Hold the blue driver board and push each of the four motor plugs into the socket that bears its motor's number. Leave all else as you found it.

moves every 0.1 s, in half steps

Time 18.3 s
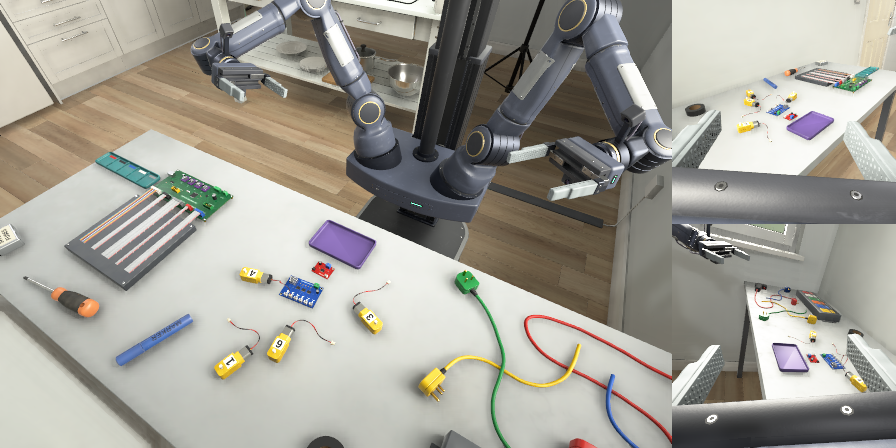C548 R464595440569507428432470433110e488570522 L589598372402507481482512598110e637562454

R501498502 L501498502
R501494502 L501496502
R501486502e500486500 L501486502e500486500
R501472502e500472500 L501472502e500472500
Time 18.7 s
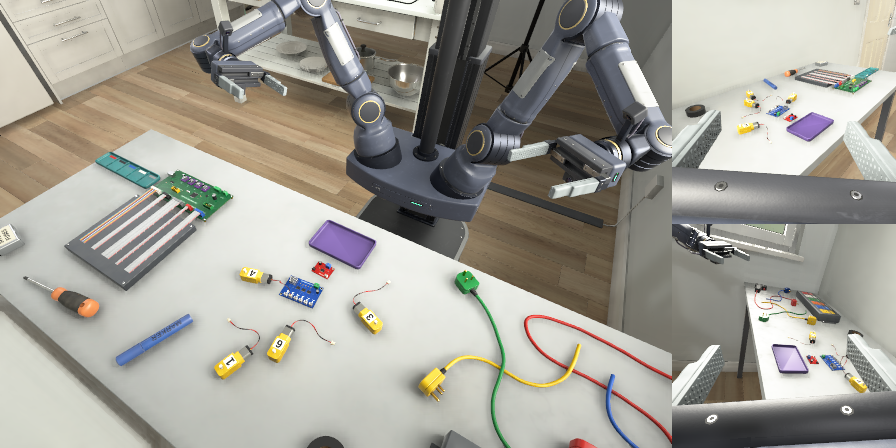C548 R464593440569507428432470433110e488569522 L588595372402507481482512598110e637561454

R501460502e500462500 L501460502e500460500
R501452502e501458502 L501452502e500458503
R501448502e503456500 L501448502e500458503
R501448502e503456500 L501450502e500458503
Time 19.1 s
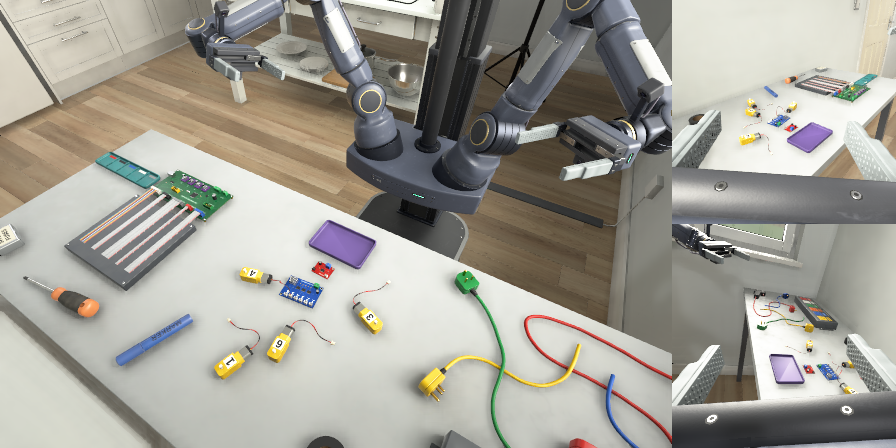C548 R464584440569507428432470433110e489560522 L588587372402507481481512598110e637552455

R501454502e500458500 L501454502e500458500
R501458502e500458500 L501456502e500458500
R501458502e500458500 L501456502e500458500
R503460500e500458500 L501460502e500458497
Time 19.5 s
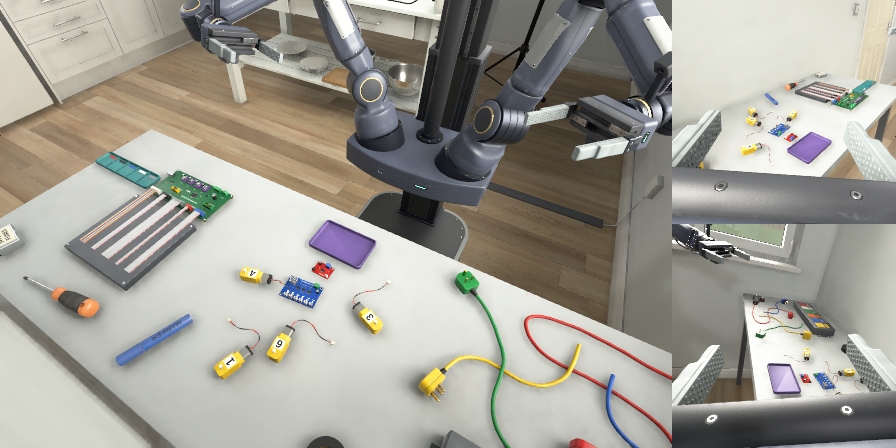C548 R464573440569507428432470433110e489551522 L588576372402507481482512598110e637543455

R501458502e500458500 L503458500e500458500
R501456502e500458500 L503458500e500458500
R503458503e500458500 L503458503e500460500
R501458502e500458500 L501460502e500458500
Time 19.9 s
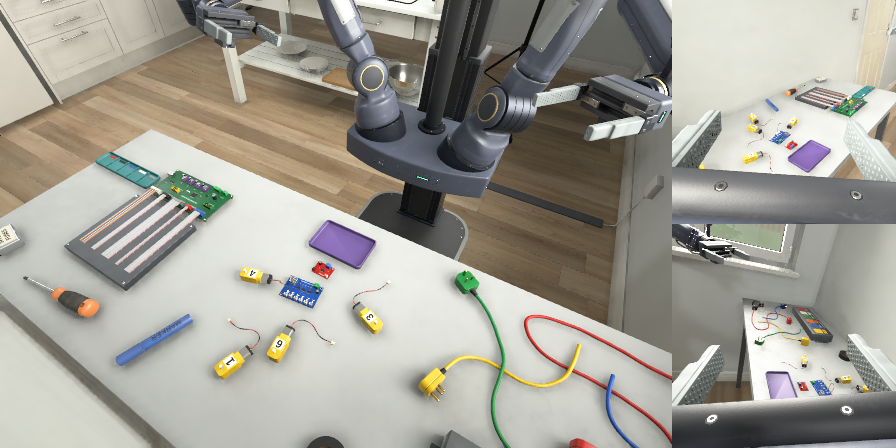C548 R464564440569507428432470433110e489542522 L589567372402507481482512598110e637534455

R501456502e500458500 L501456502e500458500
R501460502e500460500 L501460502e500460500
R501464502e498460501 L501464502e500460497
R501476502e497466500 L501478502e501464494
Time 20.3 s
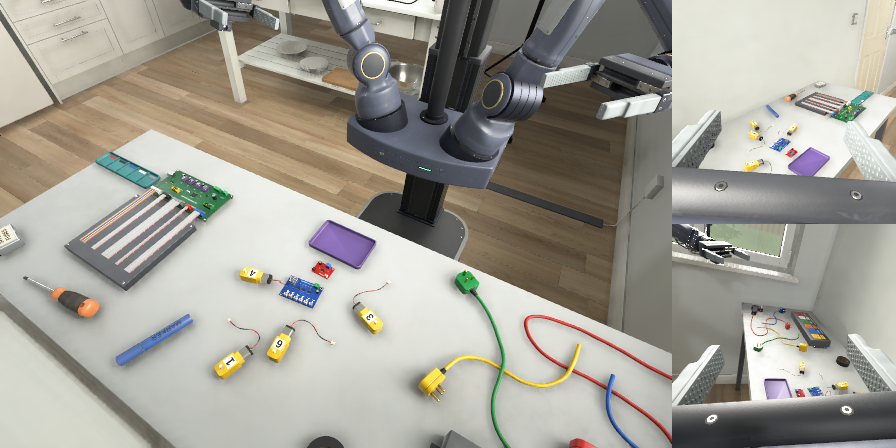C548 R464556440569507428432470433110e489534522 L588559371402507481482512598110e637526454

R501490502 L501490502
hold
hold
hold
hold
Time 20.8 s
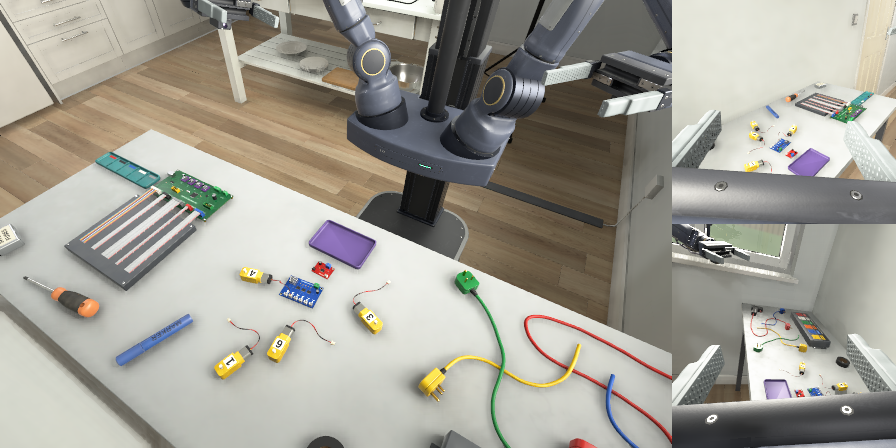C548 R464556440569507428432470433110e488531522 L588559371402507481482512598110e637523454

R504512486501500502460 L486512499493504495460
R506528469504498502460 L469526494486508489460
R508544452507498502460 L457534488479510484460
R510554443511498504460 L454536488476512481500
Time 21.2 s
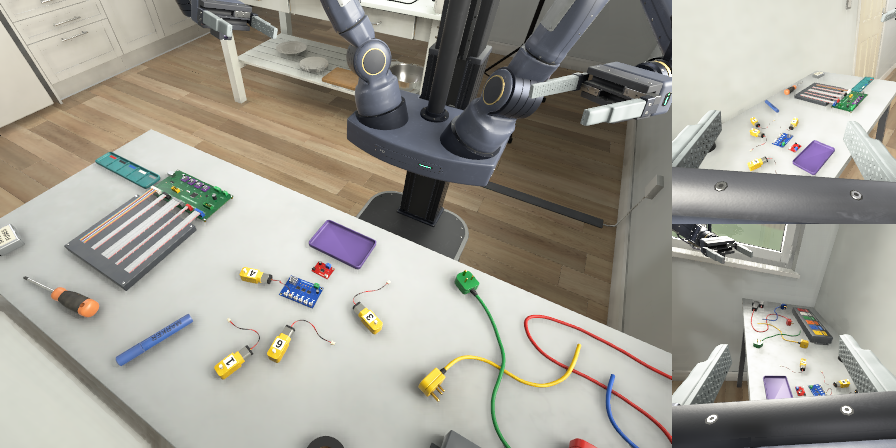C548 R465560435569509428433471432096e485533520 L584563370402511484486520597109e638524450

R512560436512498506460 L454540488474514477460
R511562432512498506460 L453538487471514477460
R511564432512498506461 L454538488472514479460
R511566432512496506500 L453538489474514477460
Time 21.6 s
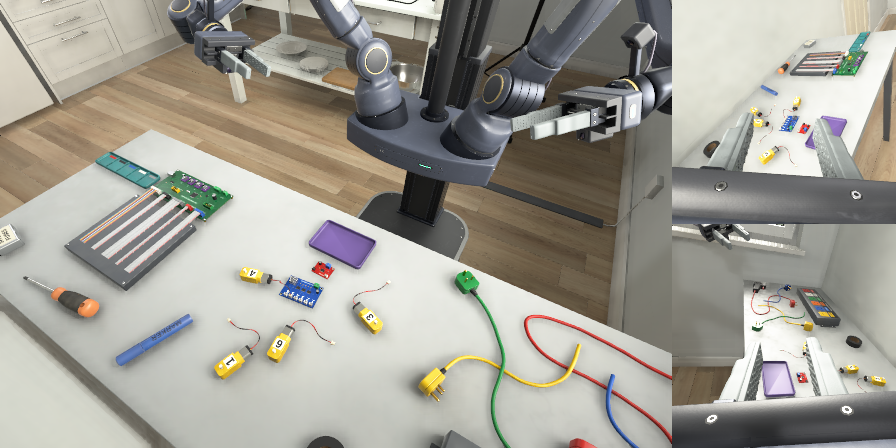C548 R467575419570518431436475428031e477538513 L572572367404526491503542591045e639525443

R511564432512496506500 L454538488474514477467
R510562433513498507500 L454536488474512477500
R511562434513498507500 L454536488472512479500
R510564433512498506500 L453536489472514479500
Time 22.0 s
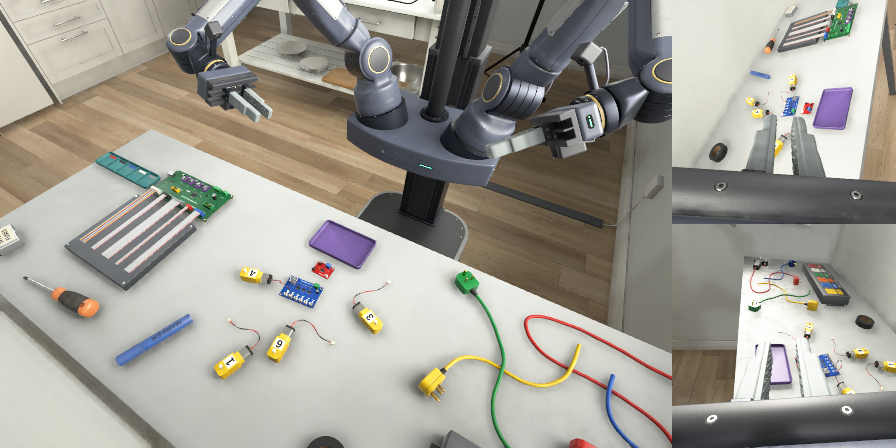C548 R470590404571528436439479423021e470545501 L562581364409540494520557580012e638526436

R511564432514498504500 L454538488474514477500
R511566432514498504500 L454538488474514477500
R511564432512498506500 L453536489472514479500
R511564432512498506500 L453536489472512479500
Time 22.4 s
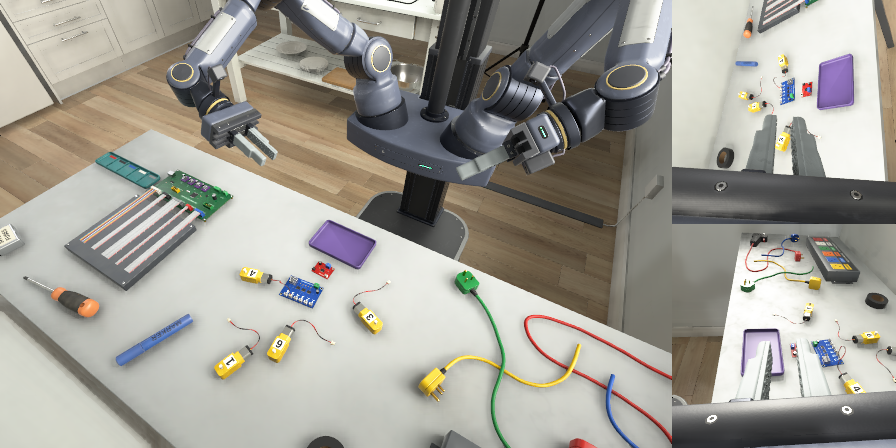C548 R472602391572535440441485421021e466553487 L553588361415552494536566567012e636528428

R513564430512498506500 L453536489472512479500
R511562432512498506500 L453536489474514477500
R509564431512498506500 L453538489474514477500
R510564430512498506500 L451538488472514479500
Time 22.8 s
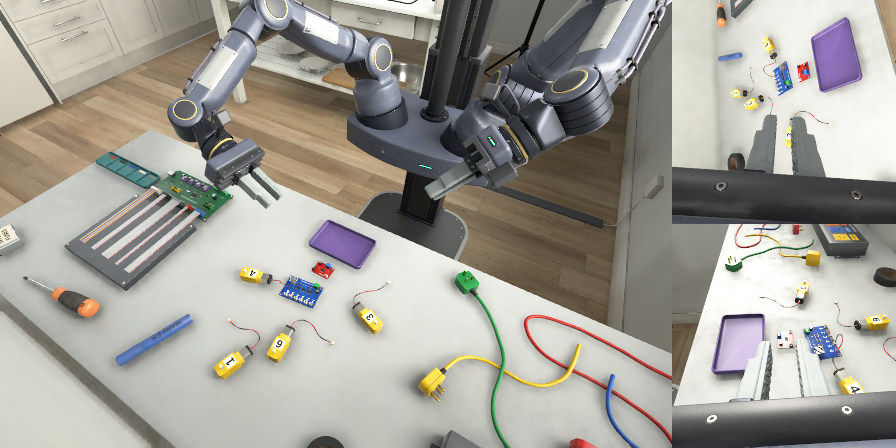C548 R474618374572544446444491418021e466564471 L541597358425565491555570546012e631530421

R513564430512498506500 L453538489472514479500
R513562433512496506500 L453536489474512477500
R509562436512498506500 L451536491474512477500
R510558440511498504500 L450536489472514479500
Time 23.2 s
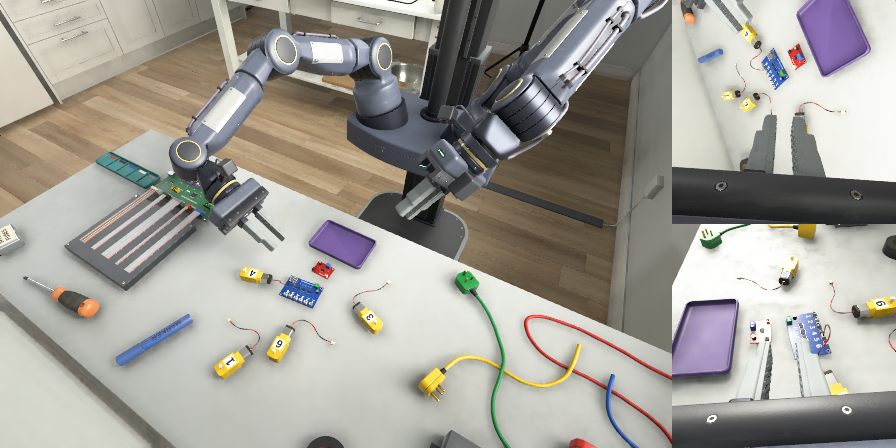C548 R476630360571551452446496416021e471581453 L532605356434573485568567528012e622532415

R512546457508498504500 L453536489472514479500
R513536474505500503500 L453536489472514479500
R508526488503500503500 L451536491472514479500
R507518497 L451536491472514479500
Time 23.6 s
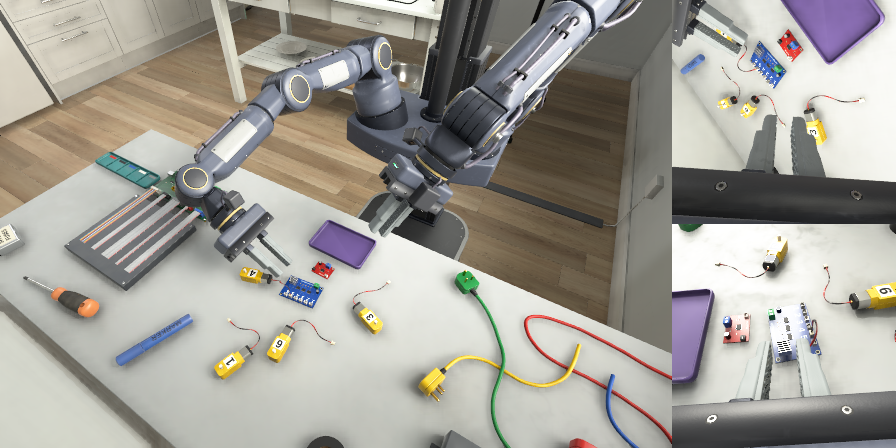C548 R478641352571556456447500415021e477596444 L520614353445580475582558505012e608534411

R506510501 L451538491472512479500
L451538491471512477500
R501498502 L451536491474514477500
L451536491474514477500
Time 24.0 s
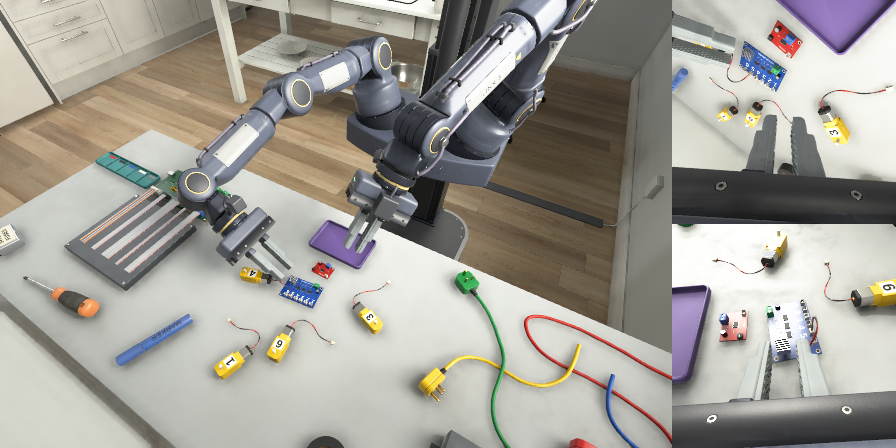C548 R479642351571556456447500415021e477598444 L510621351454582465589545488012e591537413

L453538489472514479500
L451538491472514479500
L451538491472514479500
L451538491472514479500
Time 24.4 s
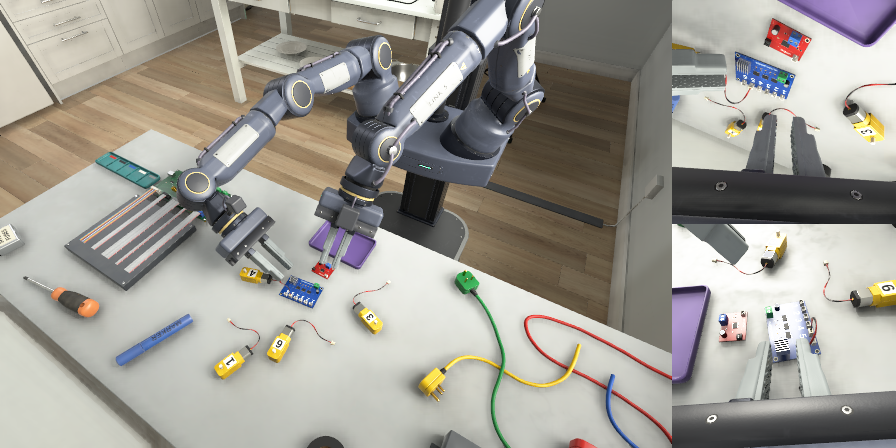C548 R479642351570556456447500415021e478598444 L498631348465580452593523470012e573543417

L454536491472512479500
L457536491474512480500
L467532494480510485500
L479526496487506490500
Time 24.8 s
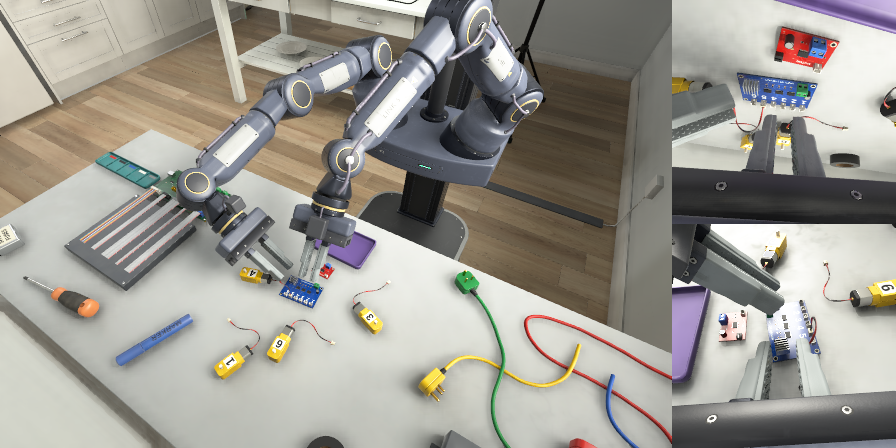C548 R478642351571556456447500415021e478598444 L490638346471576442591505460012e557552422

L492512499
L498502501497502500500
hold
L503498500500500500500
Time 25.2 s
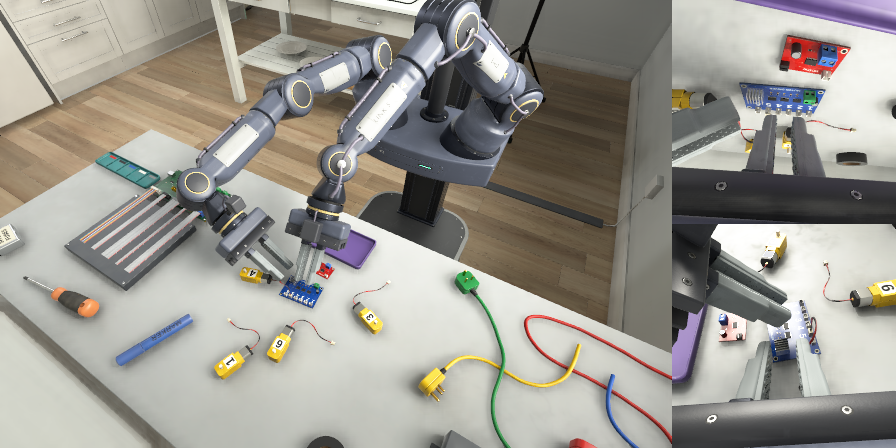C548 R479642351571556456447500415021e478598444 L487641345472574439591500458012e555555424

hold
hold
L501498502
hold
hold
L504496502
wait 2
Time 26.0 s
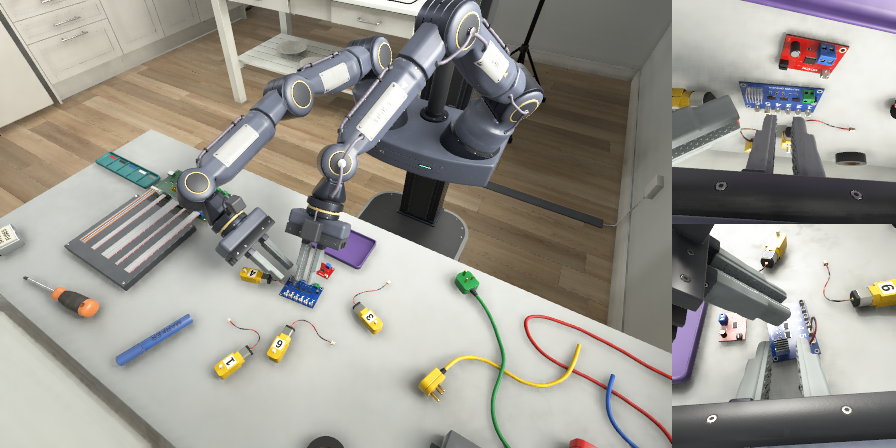C548 R479642351571556456447500415021e478598444 L488641345472574439591500458012e555554424

hold
R510506502 L497502497
R516512500 L493506495
R516514497 L492506494
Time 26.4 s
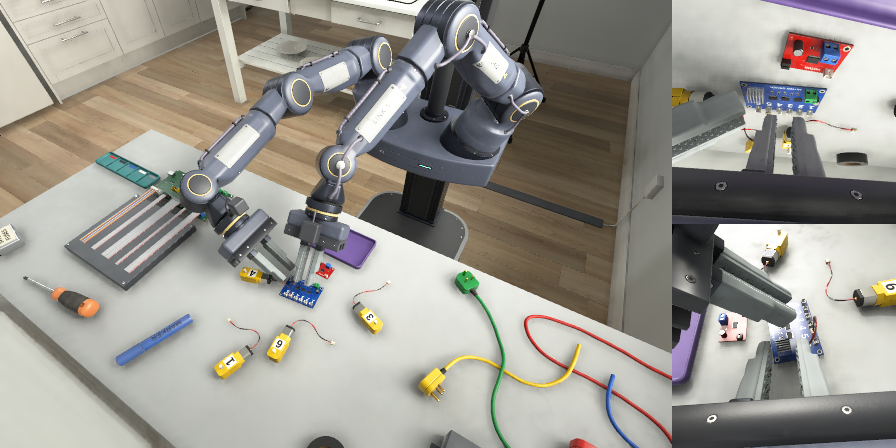C548 R479643351571556456447500415021e477597444 L487641345472574439591500458012e555555423

R513510497 L492504494
R512508498 L491502495
R508504501 L492502496
R506502501
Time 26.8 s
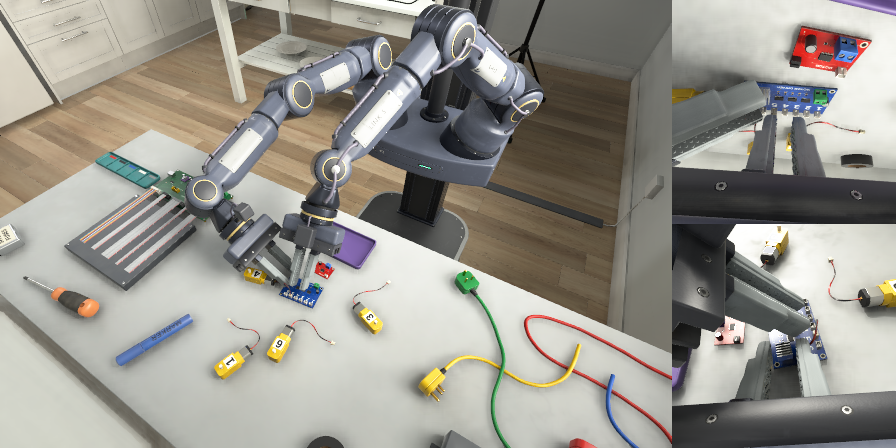C548 R482646350571556456448500415021e478598443 L484642343472574439591500458012e553558421

hold
hold
hold
hold
hold
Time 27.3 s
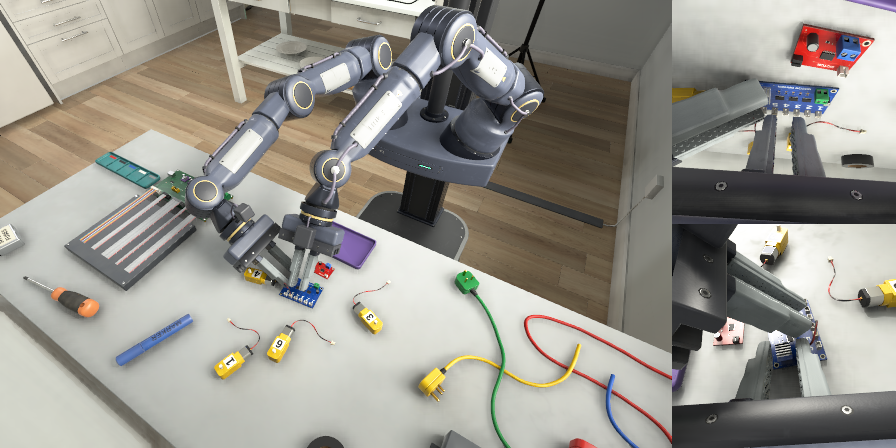C548 R482646350571556456447500415021e478598443 L484642343472574439591500458012e553558421

R505496506
hold
R504496505
hold
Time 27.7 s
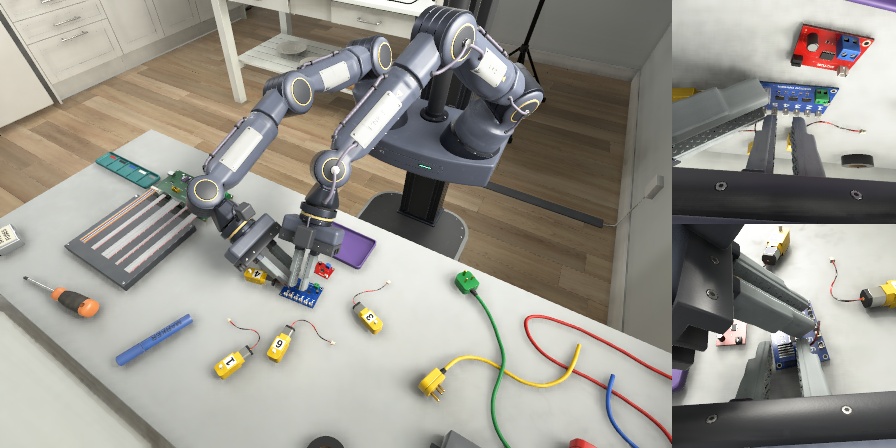C548 R482646350571556456447500415021e478596444 L484642343472574439591500458012e553558421

hold
R503498503500500500479
hold
hold
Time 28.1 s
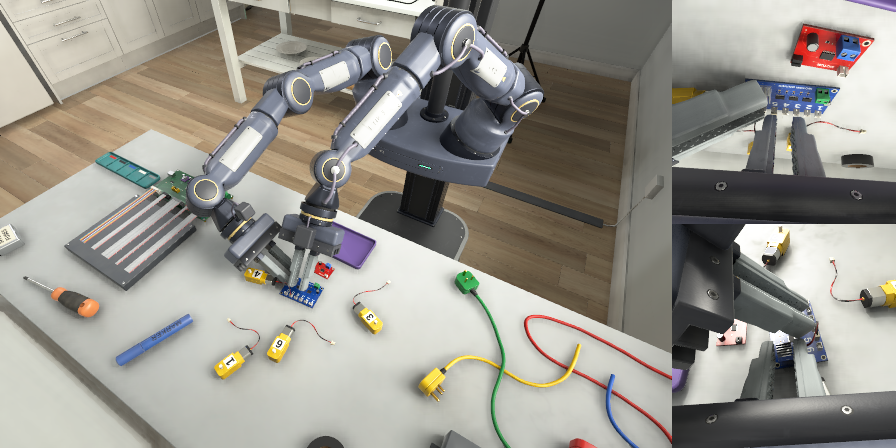C548 R482645350571556456447500415013e478596444 L484642343472574439591500458012e553558421

hold
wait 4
R504500502
R504504502501500502500
R503508503503500503500 L500498500500506500500
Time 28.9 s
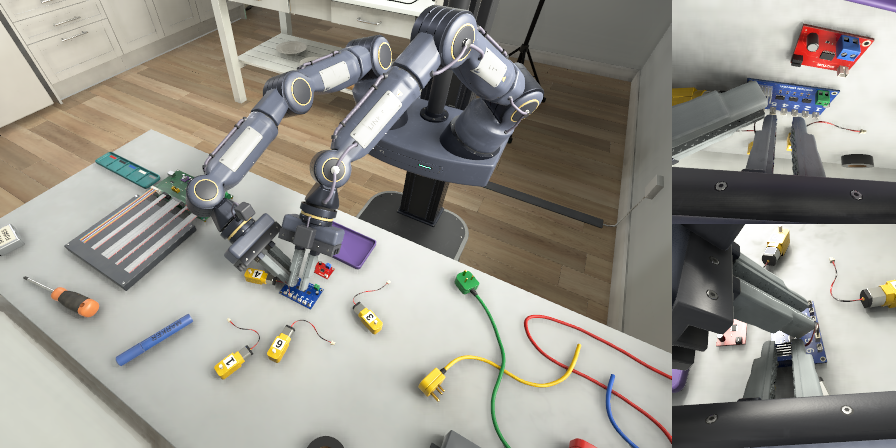C548 R482645350571556456447500415013e478597444 L484642343472574439591500458012e553558421

R503514503505500503500 L496500498500518500500
R504516505 L492500499500522500500
L485500504500514500500
L482500507
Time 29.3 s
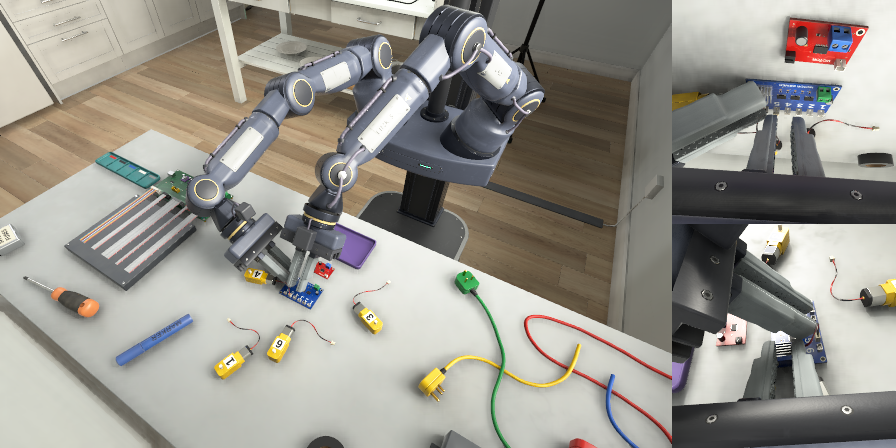C548 R482645350570556457447500415013e478597443 L483642343466574443586500448012e556557417

L483502504
R508518504 L486504499
L485506494
L484506493
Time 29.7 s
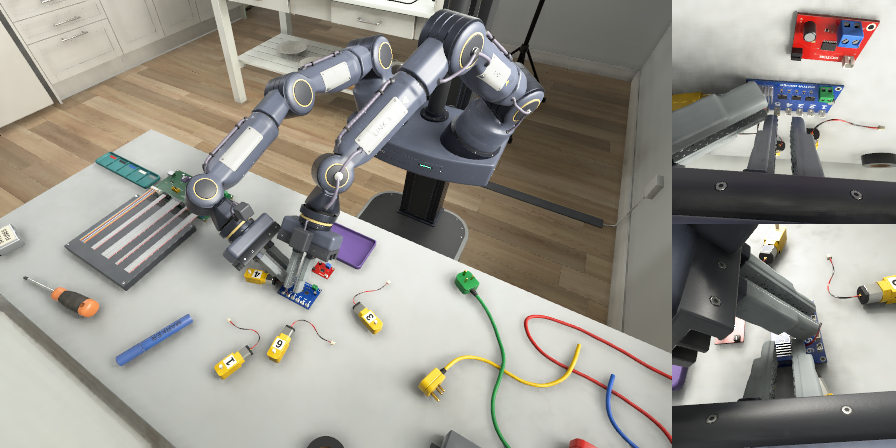C548 R481646350570557456446500416013e478597443 L482643342466575443585499448011e556559416

L484504493
L495504494
hold
hold
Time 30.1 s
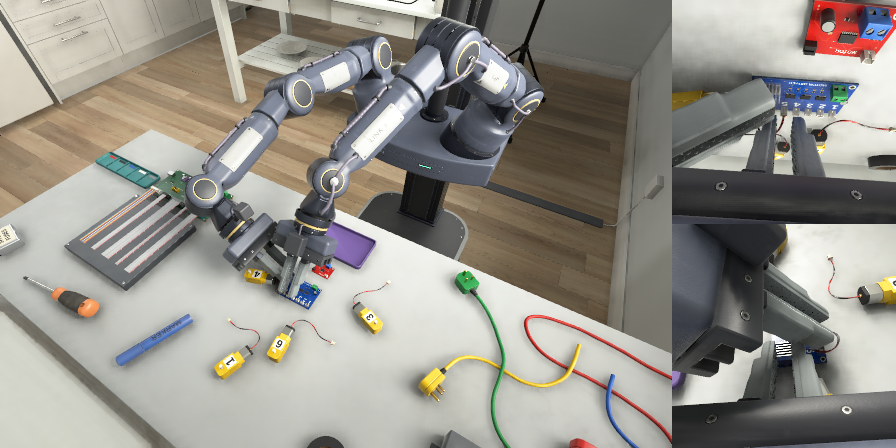C548 R481646350570556456447500415013e478597443 L479644341465575443585500447012e555561415

L501496502
hold
L499498498
L497500493500496500500
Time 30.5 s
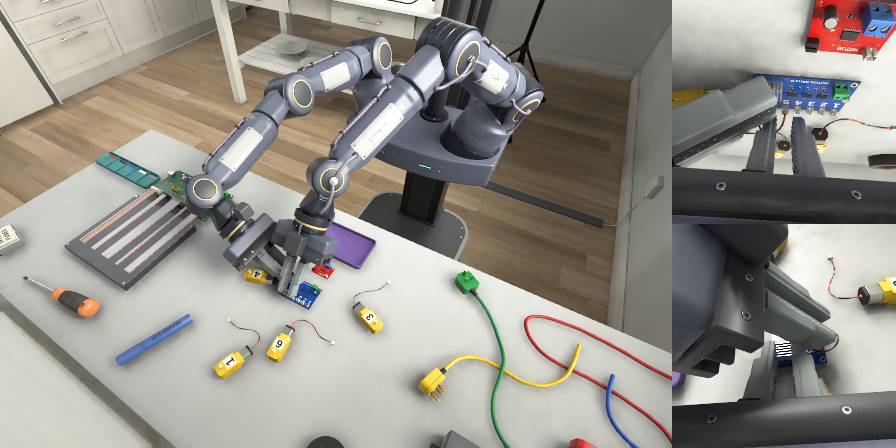C548 R481646350570557456447500415013e478597443 L479644341465574443585500448012e555561415

L495504491
L497506493
L499508496
L502506499
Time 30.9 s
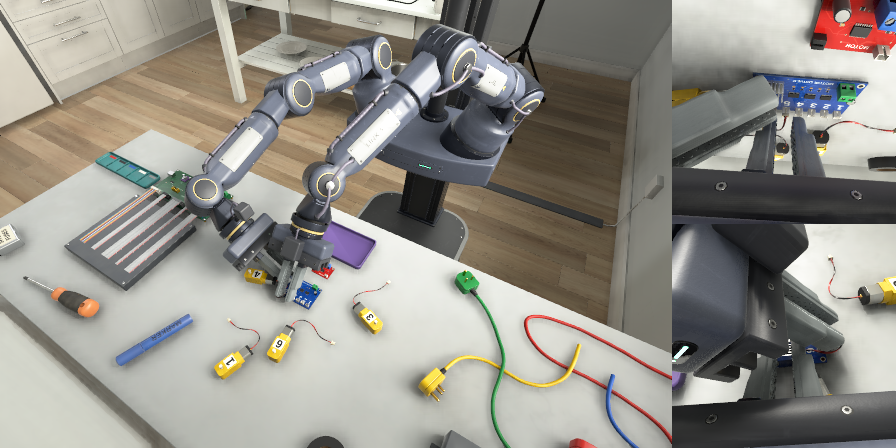C548 R481646350570557456447500415013e478597443 L478645339466574443586500449012e554564414

L501506502
hold
hold
R509532505508498506500 L503504500500500500487
R511544507512498508500
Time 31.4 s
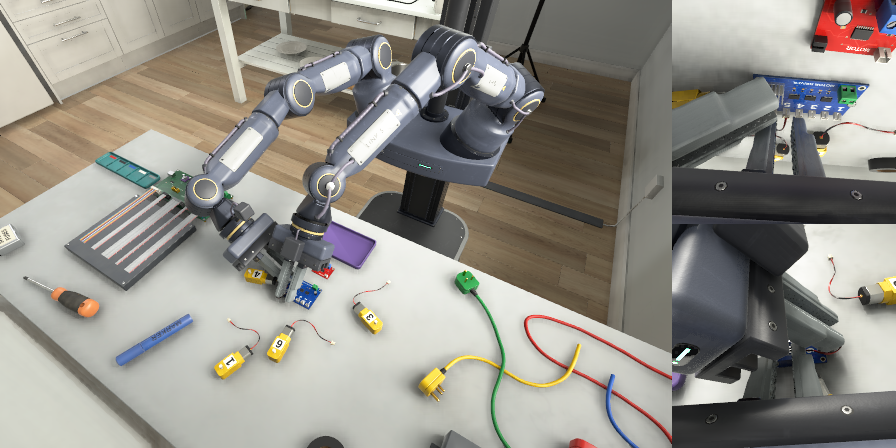C548 R481646350570557457447500415013e478598443 L478645339466574443586500449012e554564414

R511546507
hold
hold
hold
hold
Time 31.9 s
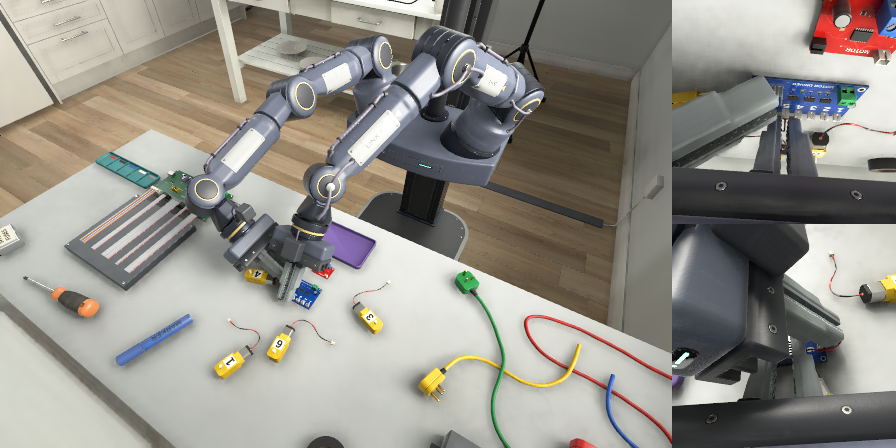C548 R481646350569558457447500415013e479599442 L478646339466574442586500449004e553565414

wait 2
L501494502
L500486500500500500500
L500482500
L503478500
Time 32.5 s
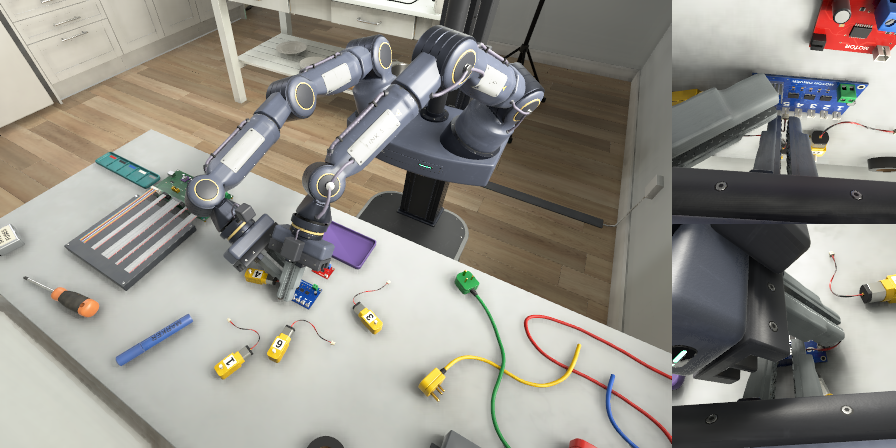C548 R481646350569558457447500415013e479599443 L478645339466574442586500449004e554564414

L512486496
L518500490
L515502490
hold
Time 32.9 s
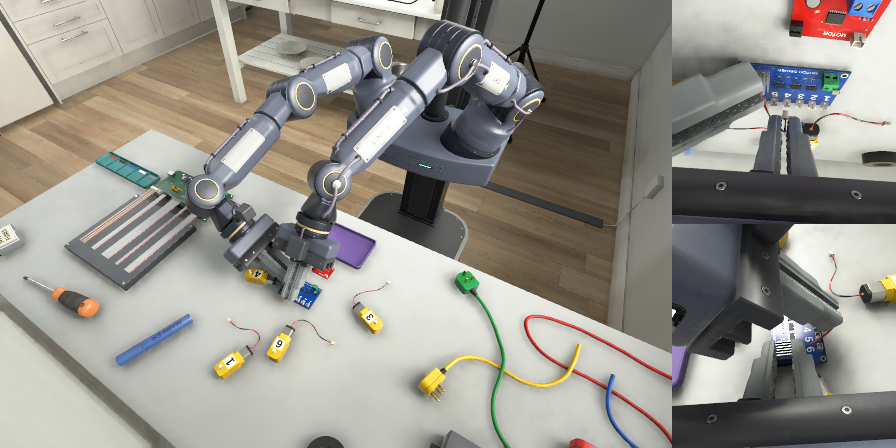C548 R481646350569558457447500415013e479599442 L481643338466574442586500449004e555562413

hold
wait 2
L500500500
L499500498
L500500497
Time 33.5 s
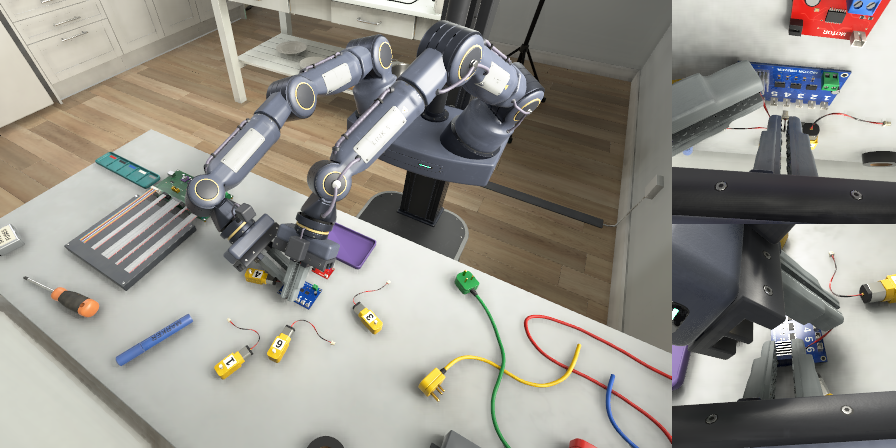C548 R481646350569558457447500415013e479599442 L480643338466574442586500449004e555563413

hold
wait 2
L500502500
L500504500
L503506500
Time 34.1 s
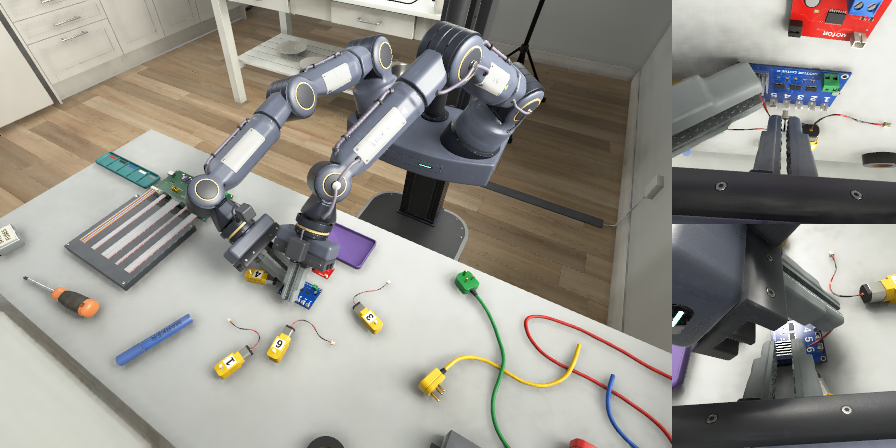C548 R481646350569558457447500415013e479599442 L480643337466574442586500449004e555563413

L503508500
L501508502
L502510499
L503510500500500500500
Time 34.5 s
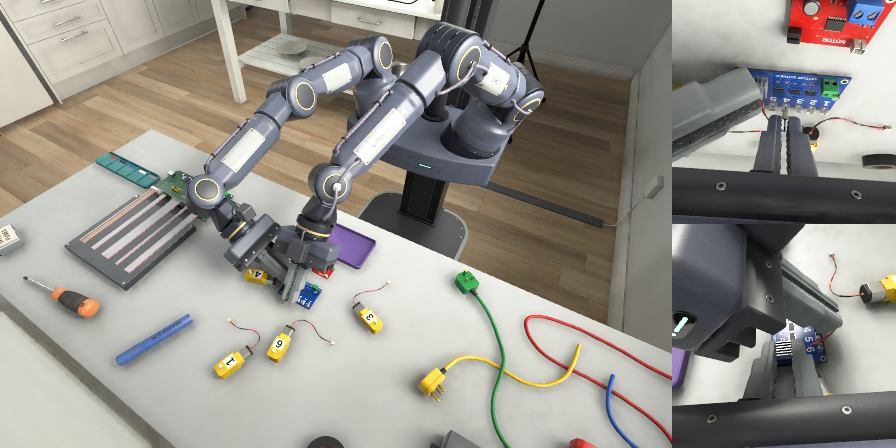C548 R481646350569558457447500415013e479599442 L480644338466574442586500449005e555563413

L503510500
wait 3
L503510500
hold
L503512500
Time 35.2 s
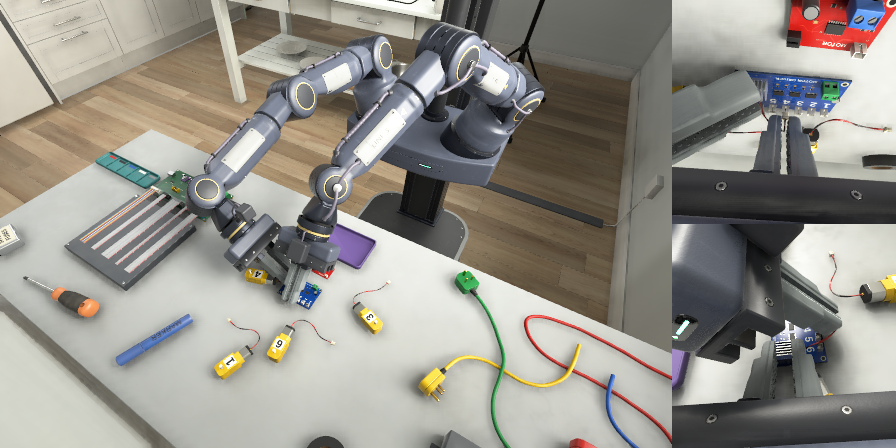C548 R481646350569558457447500415013e479599442 L481645338465573442586500449005e555563414

L504514502
L504518502
L504520502
L505522503
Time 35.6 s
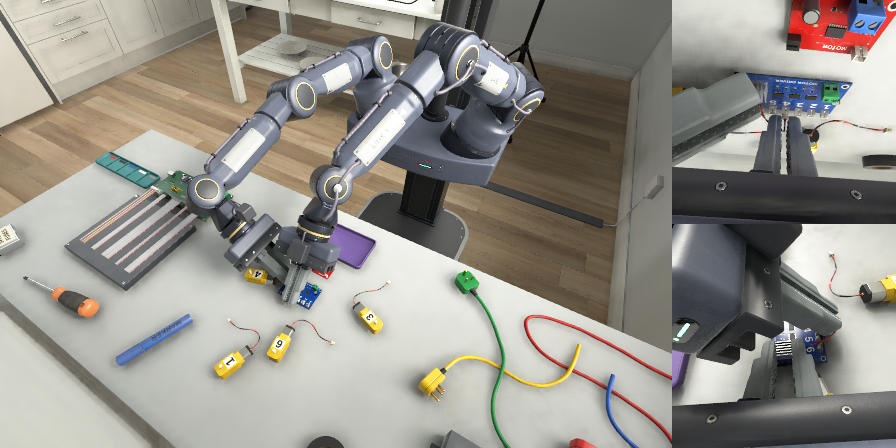C548 R481646350569558457447500415013e479599442 L481645338465573441586500449004e554563414

L505522503
hold
R508542506
hold
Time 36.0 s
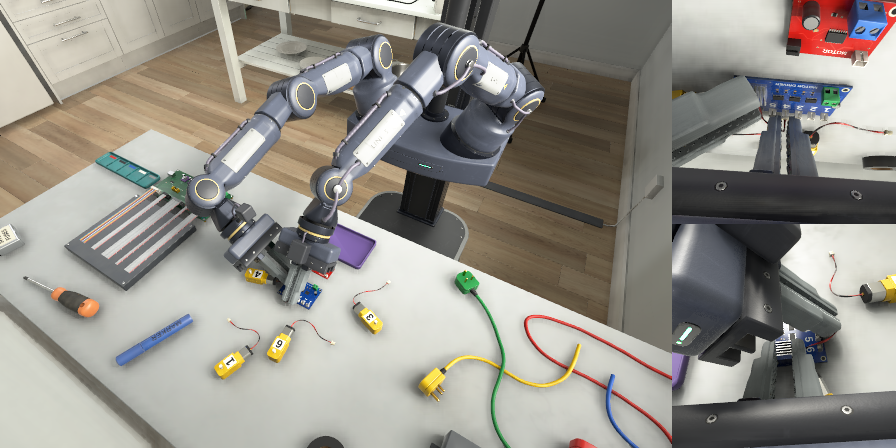C548 R481646350569558457447500415013e479599442 L481646338465573441586500449005e554564414

hold
R508528506506500501500 L503510500502500499510
R508516504502500499500 L503504500500500500505
R508514504 L503502500
